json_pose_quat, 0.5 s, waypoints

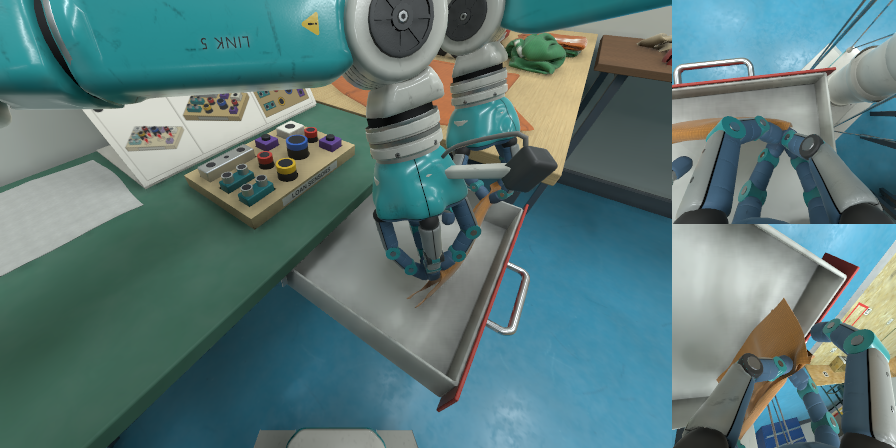R 443 -211 802, -35 -28 -89, -76 -48 45, 0, tips 0 1 119, 40 0 123, 0 14 120, -75 0 122. L 315 -101 809, -34 -31 -89, -94 3 35, 0, tips 0 2 124, 11 0 115, 0 -5 123, -7 0 123. Base. Head 0 46. Camera 158 0 1038, 70 0 -72, 0 -100 0
{"right": {"position": [0.443, -0.211, 0.802], "rotation": [0.214, 0.854, -0.465, -0.090], "gripper": 0.000, "thumb": [0.000, 0.001, 0.119], "index": [0.040, 0.000, 0.123], "middle": [0.000, 0.014, 0.120], "ring": [-0.075, 0.000, 0.122]}, "left": {"position": [0.315, -0.101, 0.809], "rotation": [0.237, 0.696, -0.678, -0.013], "gripper": 0.000, "thumb": [0.000, 0.002, 0.124], "index": [0.011, 0.000, 0.115], "middle": [0.000, -0.005, 0.123], "ring": [-0.007, 0.000, 0.123]}, "base": [0.000, 0.000, 0.000], "head": [0.000, 0.801]}

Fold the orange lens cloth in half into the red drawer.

{"right": {"position": [0.438, -0.218, 0.800], "rotation": [0.286, 0.835, -0.458, -0.109], "thumb": [0.000, 0.017, 0.106], "index": [0.041, 0.000, 0.123], "middle": [0.000, -0.011, 0.103]}, "left": {"position": [0.311, -0.106, 0.809], "rotation": [0.308, 0.680, -0.665, -0.011], "thumb": [0.000, -0.025, 0.103], "index": [0.000, 0.000, 0.109], "middle": [0.000, 0.028, 0.093], "ring": [0.026, 0.000, 0.094]}, "head": [-0.002, 0.801]}
